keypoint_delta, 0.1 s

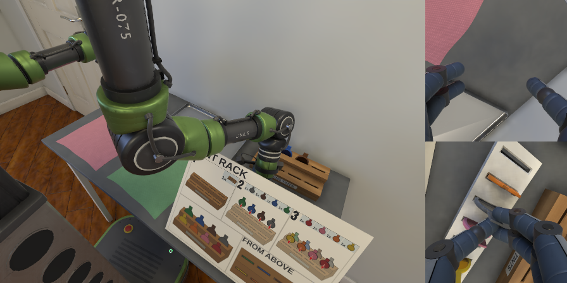R 188 589 397, 4 98 21, 9 -21 97, 0, tips 0 -6 144, 12 5 146, -12 2 145. L -312 492 779, 7 99 16, -3 -15 99, 69, tips 0 44 146, 12 -43 147, -12 -43 147. Base. Camera 661, 5 72 69, 100 -7 0

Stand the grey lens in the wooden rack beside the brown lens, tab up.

R504472500499500497497498506t500508496i500491496m500496498 L500500500500499504500501495t500500500i500500500m500500500 B500500500
